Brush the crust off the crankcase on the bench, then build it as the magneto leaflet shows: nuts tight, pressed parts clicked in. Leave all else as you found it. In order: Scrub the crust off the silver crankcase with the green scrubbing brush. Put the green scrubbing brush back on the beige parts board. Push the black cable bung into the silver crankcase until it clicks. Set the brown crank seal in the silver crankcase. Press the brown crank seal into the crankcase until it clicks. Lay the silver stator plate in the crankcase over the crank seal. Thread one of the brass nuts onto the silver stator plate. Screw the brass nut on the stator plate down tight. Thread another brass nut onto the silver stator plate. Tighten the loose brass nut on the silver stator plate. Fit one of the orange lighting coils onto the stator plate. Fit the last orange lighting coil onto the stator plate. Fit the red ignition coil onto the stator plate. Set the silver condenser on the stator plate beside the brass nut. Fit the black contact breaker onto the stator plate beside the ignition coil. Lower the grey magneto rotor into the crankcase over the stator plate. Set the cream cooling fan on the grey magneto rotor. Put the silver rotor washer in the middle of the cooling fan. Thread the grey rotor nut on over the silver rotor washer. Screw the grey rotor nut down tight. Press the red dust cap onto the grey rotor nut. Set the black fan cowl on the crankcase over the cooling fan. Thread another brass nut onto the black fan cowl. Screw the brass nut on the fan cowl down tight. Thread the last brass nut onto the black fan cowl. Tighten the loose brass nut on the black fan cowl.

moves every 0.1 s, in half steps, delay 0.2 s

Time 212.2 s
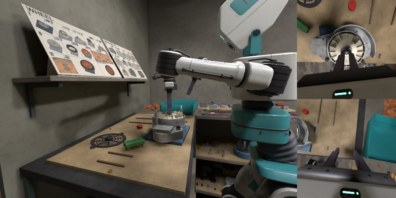C507 R575527526465593514538500592060e666492535 L525546446500600500539500592016e513487373

L500502500500610500500
L500502500500598500500e500502500
L499502502500580500510
L499502502500546500508
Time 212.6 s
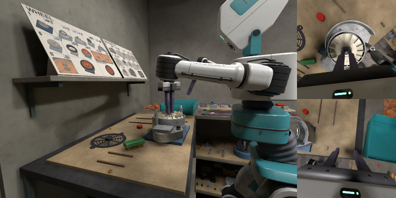C507 R575527526465593514538500592060e666492535 L525546446500600500596500529016e513489373

hold
hold
hold
L500500500
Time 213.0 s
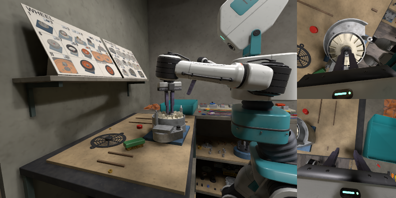C507 R575527526465593514538500592060e666492535 L525546446500600500599500516024e513489373

L500498500500492500500
L500496500500450500500
L500496500500406500500
L500496500500386500500
